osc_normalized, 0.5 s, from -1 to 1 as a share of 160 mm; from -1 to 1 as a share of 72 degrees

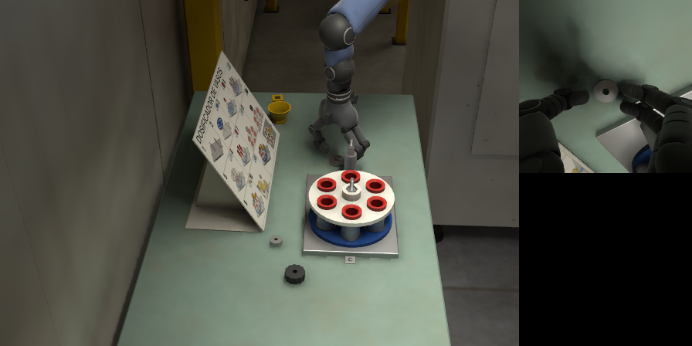R 674 -376 843, -1 0 -100, -85 53 1, 49, tips 0 -36 159, 15 35 160, -15 35 160. Base. Camera 567 1258 2009, 15 -79 -60, -99 -17 -3

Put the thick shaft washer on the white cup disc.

[0.002, -0.003, -0.063, 0.000, 0.000, 0.000, 0.35, 0.000, 0.000, 0.000, 0.000, 0.000, 0.000, 0.000, 0.000, 0.000, 0.000, 0.000, 0.000]
